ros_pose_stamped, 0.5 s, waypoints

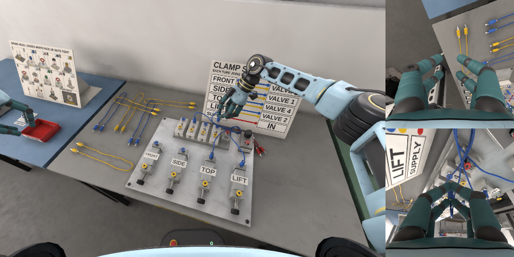R 566 -139 147, -12 41 -91, -96 -27 0, 0, tips 19 -3 132, 19 8 133, -19 10 133, -19 -6 133. L 441 547 234, -8 -12 -99, 83 -56 0, 25, tips 19 20 131, 19 -20 131, -19 -20 131, -19 20 131. Base. Head -1 52. Camera 130 0 610, 62 -1 -79, -1 -100 0
right_pose: {position: {x: 0.5660, y: -0.1389, z: 0.1474}, orientation: {x: -0.778, y: 0.590, z: 0.174, w: 0.130}}
right_gripper: {position: 0.0000}
right_thumb: {thumb_x: 0.0186, thumb_y: -0.0025, thumb_z: 0.1321}
right_index: {index_x: 0.0186, index_y: 0.0077, index_z: 0.1328}
right_middle: {middle_x: -0.0186, middle_y: 0.0100, middle_z: 0.1329}
right_ring: {ring_x: -0.0186, ring_y: -0.0063, ring_z: 0.1332}
left_pose: {position: {x: 0.4415, y: 0.5473, z: 0.2342}, orientation: {x: 0.882, y: 0.465, z: -0.062, w: 0.035}}
left_gripper: {position: 0.0246}
left_thumb: {thumb_x: 0.0186, thumb_y: 0.0205, thumb_z: 0.1310}
left_index: {index_x: 0.0186, index_y: -0.0204, index_z: 0.1308}
left_middle: {middle_x: -0.0186, middle_y: -0.0204, middle_z: 0.1308}
left_ring: {ring_x: -0.0186, ring_y: 0.0204, ring_z: 0.1308}
base: {forward: 0.0000, left: 0.0000, turn_left: 0.000}
head: {pan: -0.015, tilt: 0.905}

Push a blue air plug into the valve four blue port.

right_pose: {position: {x: 0.5660, y: -0.1388, z: 0.1204}, orientation: {x: -0.778, y: 0.590, z: 0.174, w: 0.130}}
right_thumb: {thumb_x: 0.0186, thumb_y: 0.0131, thumb_z: 0.1237}
right_index: {index_x: 0.0186, index_y: -0.0160, index_z: 0.1200}
right_middle: {middle_x: -0.0186, middle_y: -0.0142, middle_z: 0.1202}
right_ring: {ring_x: -0.0186, ring_y: 0.0185, ring_z: 0.1194}
left_pose: {position: {x: 0.4416, y: 0.5474, z: 0.2341}, orientation: {x: 0.882, y: 0.465, z: -0.062, w: 0.035}}
left_thumb: {thumb_x: 0.0186, thumb_y: 0.0205, thumb_z: 0.1314}
left_index: {index_x: 0.0186, index_y: -0.0205, index_z: 0.1316}
left_middle: {middle_x: -0.0186, middle_y: -0.0205, middle_z: 0.1316}
left_ring: {ring_x: -0.0186, ring_y: 0.0205, ring_z: 0.1316}
base: {forward: -0.0002, left: -0.0001, turn_left: 0.000}
